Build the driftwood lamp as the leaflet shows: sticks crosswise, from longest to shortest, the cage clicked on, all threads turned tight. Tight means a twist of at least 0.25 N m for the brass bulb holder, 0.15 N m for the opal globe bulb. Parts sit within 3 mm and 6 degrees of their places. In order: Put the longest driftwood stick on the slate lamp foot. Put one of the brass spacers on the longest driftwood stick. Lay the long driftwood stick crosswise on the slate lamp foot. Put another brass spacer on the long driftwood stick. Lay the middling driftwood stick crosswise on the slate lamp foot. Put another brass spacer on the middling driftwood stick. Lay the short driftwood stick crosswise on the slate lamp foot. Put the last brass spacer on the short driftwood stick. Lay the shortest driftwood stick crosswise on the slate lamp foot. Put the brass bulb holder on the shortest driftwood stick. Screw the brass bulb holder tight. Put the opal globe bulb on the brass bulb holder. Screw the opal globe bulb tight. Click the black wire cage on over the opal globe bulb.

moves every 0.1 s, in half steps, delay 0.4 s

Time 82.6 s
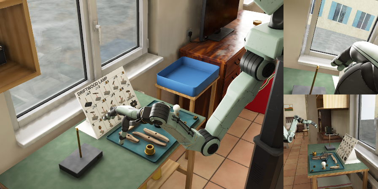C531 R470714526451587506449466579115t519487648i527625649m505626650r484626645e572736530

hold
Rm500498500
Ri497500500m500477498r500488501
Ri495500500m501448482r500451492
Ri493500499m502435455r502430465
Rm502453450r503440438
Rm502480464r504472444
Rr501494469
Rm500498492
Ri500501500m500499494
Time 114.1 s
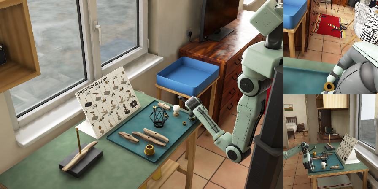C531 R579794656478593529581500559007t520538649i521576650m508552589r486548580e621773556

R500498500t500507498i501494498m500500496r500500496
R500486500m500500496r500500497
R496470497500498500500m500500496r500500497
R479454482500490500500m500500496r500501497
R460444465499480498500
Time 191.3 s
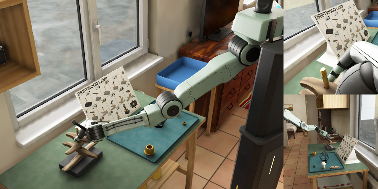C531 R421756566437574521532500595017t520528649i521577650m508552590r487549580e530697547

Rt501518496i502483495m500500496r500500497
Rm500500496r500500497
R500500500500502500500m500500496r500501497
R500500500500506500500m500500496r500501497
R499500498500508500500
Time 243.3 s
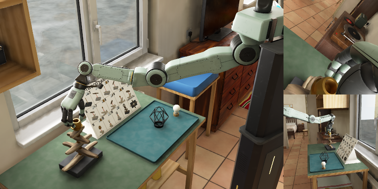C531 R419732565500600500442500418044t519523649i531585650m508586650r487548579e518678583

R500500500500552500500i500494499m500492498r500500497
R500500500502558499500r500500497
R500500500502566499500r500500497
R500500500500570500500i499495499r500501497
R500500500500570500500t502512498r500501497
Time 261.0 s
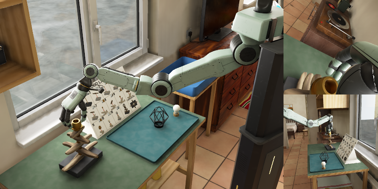C531 R419733565500600501423500436054t519519649i531593650m508593650r487549580e522688581

Rt500504500i500496500m500499500
Rt500499500i500496500
R500500500500510500500t500504499i499499500m500497499
R500500500500524500500t501509498i499498499m500495498r500500497
R501500502500538500500t501513497i499496499m500493498r500500496
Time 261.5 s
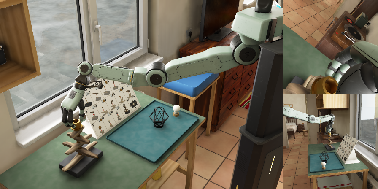C531 R419733565500600500443500418043t519525649i531586650m508586650r487549580e518677583

R500500500500546500500t501512498
R500498500500550500500i499495499r500500497
R500500500500556500500r500500497
R500500500500564500500r500500497
R500500500500568500500r500500497
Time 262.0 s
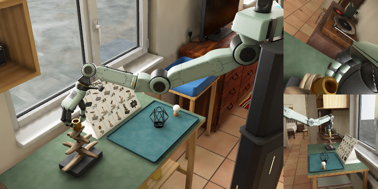C531 R419733566500600500426500432040t519526648i531586650m508586650r487549576e522686582

R500500500502570499500r500501497
R500500500503572501500
R500500500503572501500r500501497
R500500500502572499500
R498500501502572499500
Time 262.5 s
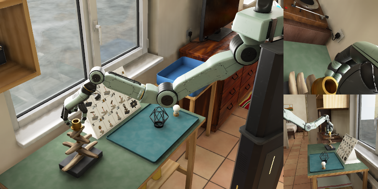C531 R419733566500600499401500485040t519526648i531585650m508586650r487549572e530701575

R498500501502574499500r499502499
R500500500502570499500
R500500500502564499500
R500498500502558499500
R500498500502552499500t501507499i500498500m500497499
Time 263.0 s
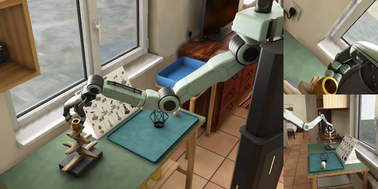C531 R419733566500600499411500545040t519526649i531585649m508585650r487550569e530701564

R499500503502544499500t500501500i500499500m500499500
R501500502500524500500t501500500i500501500m500501500
R500500500500492500500t501500500
R500500500500468500500t501500500i500502500m500501500
R501500502500456500500t501499500i500502500m500502500
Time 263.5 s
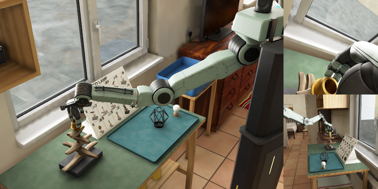C531 R419733565500600500452500588041t518525649i531585649m508585650r486552568e522686556

R501500502500450500500t500496500i500505500m500505500
R501500502500446500500t500495500i500505500m500506500r500498505
R501502502500438500500i500504500r501497508
R500502500500430500500t500499500r501497508
R501500502499426498500i500501500r500499506
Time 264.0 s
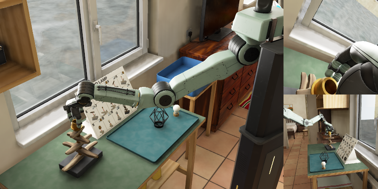C531 R419733565500600500443500582045t519523649i531587650m508587650r486552568e524689557

R500498500497426499500r500500504
R500500500498428501500r500500503
R500500500498428501500
R501500502497428499500
R501498502497428499500
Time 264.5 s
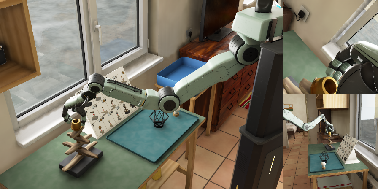C531 R419733566500600501406500535054t519519649i531592650m508593650r487548577e530701565

R500498500497430499500
R500500500497436499500
R500498500497440499500
R500498500497446499500t500503500i500498500m500498500
R501498502497456499500t500506500i500496500m500495500
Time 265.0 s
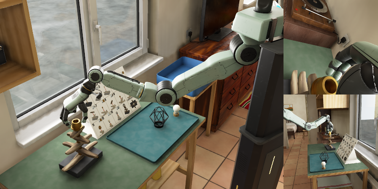C531 R419733566500600501408501461054t519519649i531592650m508593650r487548580e529699576

R502498499497466499500i500496500
R500498500t500505500i500496500m500495500
R501498502500496500500t500504500i500496500m500495500
Rt500499500i500496500m500495500
Rt500501500i500501501m500499500
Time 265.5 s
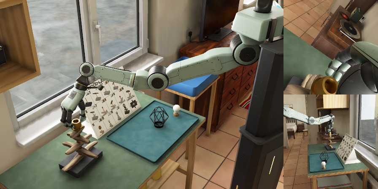C531 R419733566500600500439500421048t519523649i531589650m508590650r487548580e519682582

R500500500500504500500t500505499i499499500m500498499r500500499
R501500502500518500500t501511498i499497499m500497498r500500497
R502500499500532500500t501513497i499495498m500495498r500500496
R502500499500542500500i500495499
R500500500500548500500t501511498i500494499m499494499r500500497
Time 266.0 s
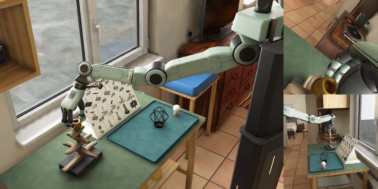C531 R419733565500600500442500418043t520524649i531587650m508586650r487548580e518677583

R499498498500554500500r500500497
R499498498501562502500r500500497
R500500500501568502500r500501497
R500500500500570500500t502512498r500501497
R499500498502570499500
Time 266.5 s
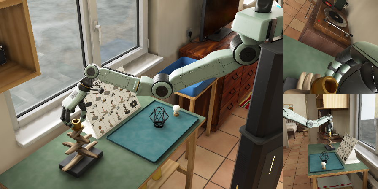C531 R419733566500600500420500440040t519527648i531586650m508586649r487549575e524692580

R499500498502570499500r500501497
R499500498502570499500
R500500500502570499500
R498500501503572501500r500502498
R498500501503574498500
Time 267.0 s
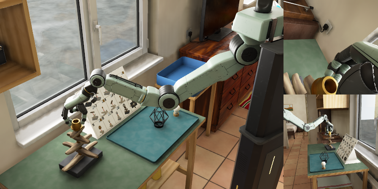C531 R419733566500600499400500506040t519527648i531586650m507585650r487550570e531702571

R498500501503568498500
R498500501502560499500
R498498501502556499500t502510499i499497500m501497499
R498500501502548499500t501504500i500499500m500499500
R498500501502536499500t501500500i500501500m500501500
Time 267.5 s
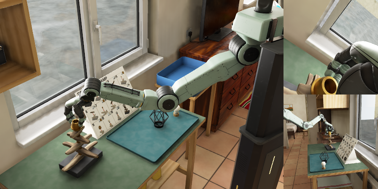C531 R419733566500600499427500568040t519526649i531586650m507585650r487552567e528697561

R500500500502508499500t501500500
R500500500502480499500t501500500i500502500m500501500
R501500502499460498500t501500500m500501500
R501500502499448498500t500498500i500503500m500503500
R501502502500444500500t500495499i500505500m500507500r500499503
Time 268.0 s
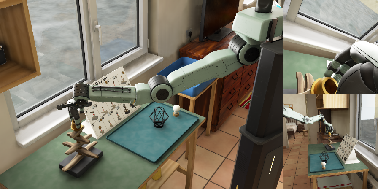C531 R419733566499600500461500592042t518525649i531586650m508585650r487552567e520680555

R501502502500438500500t500495499m500506500r500497507
R500500500500430500500t500497500r500497508
R501500502498428501500r500498508
R501500502498428501500t500501500m501500500r500499506
R501500502498430501500t500501500i499501500
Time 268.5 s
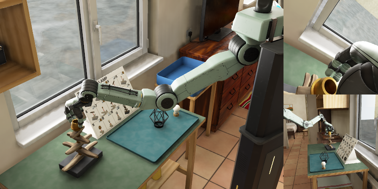C531 R419733566500600500430500572048t519522649i531589650m508589650r487552567e526694559

R500500500498430501500r500500502
R500502500499428498500
R498500501499428498500
R498498501497428499500
R501500502497432499500
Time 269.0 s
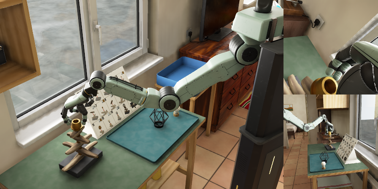C531 R419733566499600501400499506054t519519649i531592650m508593650r487548579e531703569

R501498502497440499500
R500498500497444499500t500501500m500499500
R500498500497450499500t500504500i500496500m500495500
R500500500497462499500t500505500
R500498500498478501500i500496500m500495500
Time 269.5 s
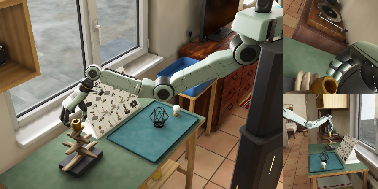C531 R419733566500600501415500448054t519520649i530593650m509593650r487549579e526695578

R501498502500492500500t500504500i500496500m500495500
Rt500499500i500496500m500495500
Ri500496500m499500500
Rt500503499i501500500m500499499
R501500502500512500500t501508499i500498500m500497499r500500498
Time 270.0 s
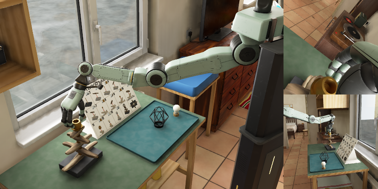C531 R419733565500600500442500418045t519524649i530589650m508587650r487549579e518678583

R503500501500526500500t501512498i500496499m500494498r500500496
R502500499500538500500i499495499
R502500499500548500500t501510499i499494499m500493499r500500496
R502500499500552500500i499494499r500500497
R500500500500556500500r500500497
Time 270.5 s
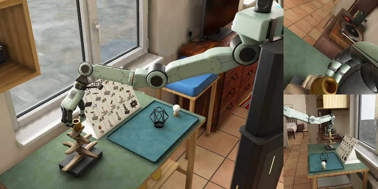C531 R419733566500600500437500422041t519526648i531587650m508585650r487549578e518679583

R500500500500564500500t502510498r500501497
R502500499502570499500r500501497
R500500500502572499500
R499500498503570501500r500501497
R501500497503570501500
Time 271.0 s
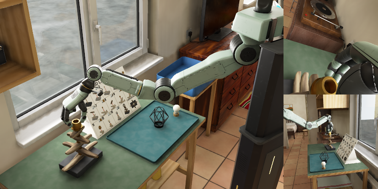C531 R419733566500600499408500461040t519526649i531586650m508584650r487549573e527696578

R500500500500570500500
R500500500502572499500t502511498r500501499
R499500498502572499500
R499500498502570499500
R499500498502564499500
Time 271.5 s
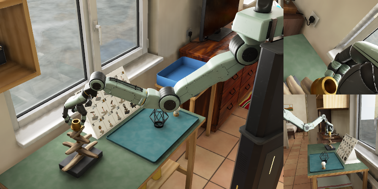C531 R419733566500600499404500528040t519526648i531586650m508584650r487550568e531703568

R500500500502558499500
R499500498502550499500t501506499i500498499m500498499
R497500499502542499500t501500500i500501500m500500501
Rt501500500m500501500
R500500500501490497500t501500500i500501500m500501500
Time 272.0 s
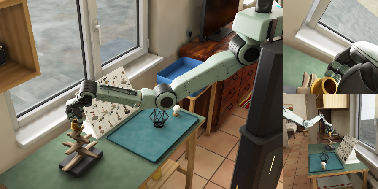C531 R419733566499600499441500580040t519525648i531585650m508584650r487551568e526693558

R500502500499466498500t501500500i500501500m500501499
R501502502500452500500t500499500i500502500m500501500
R503500501500446500500t500495500i500505500m500505500r500500501
R501500502500440500500t500494500i500506500m500509500r500498505
R500500500500432500500t500496500m500506500r500499506
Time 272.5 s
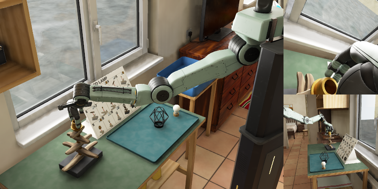C531 R419733566500600500454500589043t519524648i531586650m508585650r487551568e520682555

R500500500500430500500t500499500r500499506
R501500502498430501500t500501500r500499506
R501502502497428499500r500499506
R500500500497428499500t500501500r500499504
R500500500497428499500
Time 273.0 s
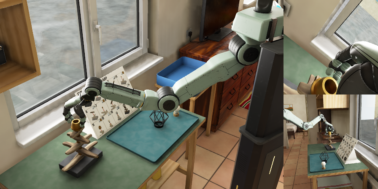C531 R419733565500600501413500550056t519518649i531592650m508593650r487550573e529699562

R500500500498428501500
R498500501498430501500
R498498501497432499500
R500498500497438499500
R501498502497444499500
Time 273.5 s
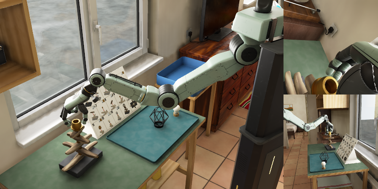C531 R419733565500600501401500484055t519519649i531593650m508593650r487549579e531702572

R501500502497448499500t500503500i500498500m500497500
R500498500499456498500t500505500i500496500m500494500
R500498500499468498500i500496500
Rt500504500i500496500m500494500
Rt500504500i500496500m500494500
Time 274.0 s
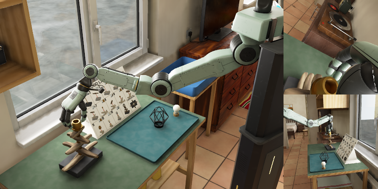C531 R419733566499600501428500431055t519519649i531593650m508593650r487549579e523690580

Ri500496500m500494500
Rt500499500i500496500m500500499
R503500501500506500500t500503500i499500500m500497499
R503500501500518500500t501508499i499498500m500496498r500500498
R503500501500532500500t501512498i499496499m500493498r500500496
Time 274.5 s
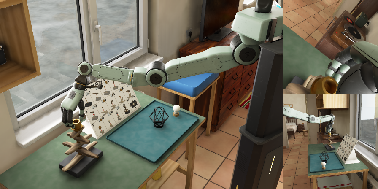C531 R419733566500600500442500418043t519524649i531587650m508586650r487549579e517677583

R501500502500544500500
R500500500500550500500t502511498i500494499m499492498r500500497
R500500500500554500500r500500497
R500500500500560500500r500500497
R502500499503566501500t501511498r500501497
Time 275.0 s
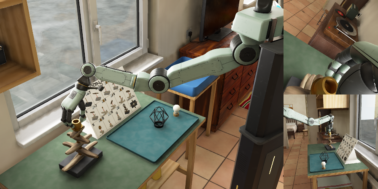C531 R419733566500600500432500427041t519526649i531587650m508585650r487549577e521685582

R502500499503570501500m500493498r500501497
R500500500500572500500
R500500500500570500500r500501497
R500500500502570499500
R499500498502570499500
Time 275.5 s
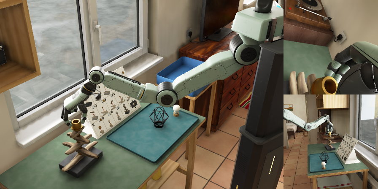C531 R419733566500600500402500480040t520526649i531586650m508584650r487549572e529700575

R499500498502572499500i499495499r500501498
R500500500502572499500
R500500500503566498500
R500500500503560498500
R500500500502556499500t501509499i499497500m500495499
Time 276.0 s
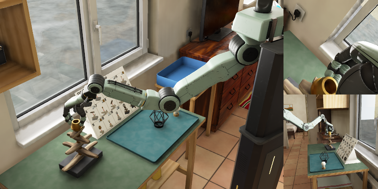C531 R419733566499600499409500540040t519526649i531585650m508584650r487550569e531702565

R500500500501548497500t500503500i500499500m500498500
R500500500501534497500t501500500i500501500m500501500
R500500500500506500500t501500500
R500500500500476500500t501500500i500502500m500501500
R500500500500458500500t501499500m500501500
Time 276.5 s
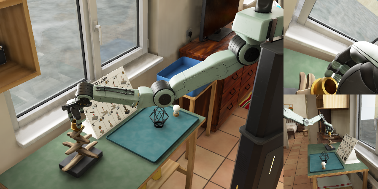C531 R419733566499600500449500586040t519525649i531585650m508583650r487551567e523688556

R501500502500450500500t500497500i500503500m500503500
R501500502500444500500t500494499i500506500m500509499r500499504
R500502500500436500500i500505500r500498506
R500500500500430500500t500498500m500505500r500499506
R501500502498428501500t500501500r500499507
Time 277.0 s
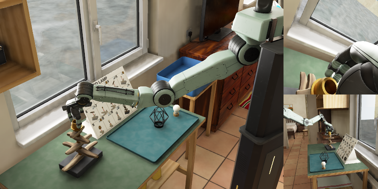C531 R419733566500600500446500584044t520523649i531587650m508585650r487551567e523688556

R501500502498430501500m500499500r500499506
R501500502497430499500t500501500r500499505
R500498500497430499500
R500500500497430499500
R500500500498428501500r500500501
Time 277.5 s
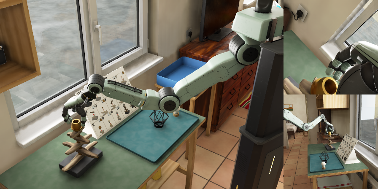C531 R419733566500600501407500537056t519518648i531592650m508594650r487550574e531701565

R500498500498430501500
R501500502497436499500
R499498503497440499500
R500500500497444499500t500501500i500499500
R500500500497454499500t500504500i500496500m500496500
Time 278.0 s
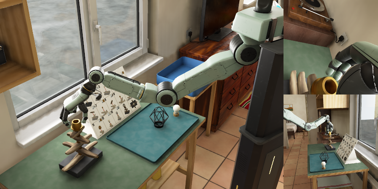C531 R419733565500600501404500470055t519519648i531592650m508593650r487548579e529700575

R500498500499462498500t500505500i500495500
R502496499499478498500i500495500m500496500
Rt500504500i500495500m500496500
Rt500503500i500495500m500496500
R501500502500500500500t500499500i500499500m500496500
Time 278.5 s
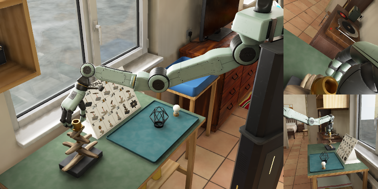C531 R419734566499600500437500422050t519521648i531590650m508591650r487549580e520684582

Rm500496500
Rt500501500i499498500m501500500
R501500502500512500500t501507499i499496499m500498499r500500499
R501500502500526500500t501511499i499494499m500496499r500500496
R501500502500538500500t501512498i499493498
R500500500500548500500i499492499m500495499r500500496
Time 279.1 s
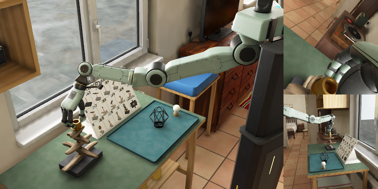C531 R419733565500600500442500418043t519523649i531586650m508585650r487548580e518678583

R500500500500552500500r500500497
R500500500500556500500r500500497
R500502500500564500500r500500497
R500502500502570499500r500501497
R500500500502570499500
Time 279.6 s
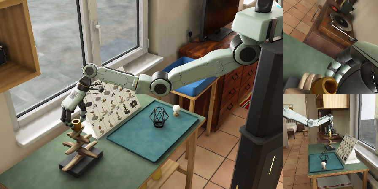C531 R419733565500600500422500437040t519526648i531585650m508585650r487549576e524691580

R500502500503568501500r500501497
R500502500503568501500
R501500502502570499500
R501502502502570499500r500501498
R500502500502572499500
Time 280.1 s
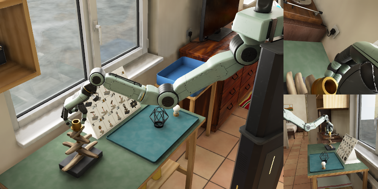C531 R419733565500600499400500494040t519526648i531585650m508585650r487549571e531702572

R500500500502570499500
R500500500502564499500
R501500502500558500500
R500500500500552500500t501506499i499496499m500498499
R500500500502544499500t500501500i500499500m500499500
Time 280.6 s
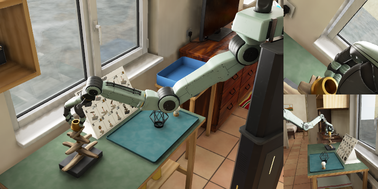C531 R419733565500600500414500552040t519526648i531585650m508584650r487550568e529699562

Rt501500500i500501500m500501500
R500500500500492500500t501500500
R500500500500468500500t501500500i500502500m500502500
R501500502500454500500t500499500
R501500502500448500500t499496500i500505500m500505500
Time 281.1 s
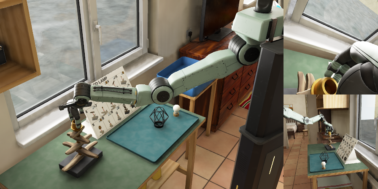C531 R419733566500600500456500590041t519525648i531585650m508584649r487551567e520681555

R501500502500442500500t499494500i500507500m500507500r500498505
R500500500498434501500i500505500m500505500r500499506
R500500500498428501500t500498500r500499506
R501500502498428501500t500501500r500499507
R500500500498430501500r500499506
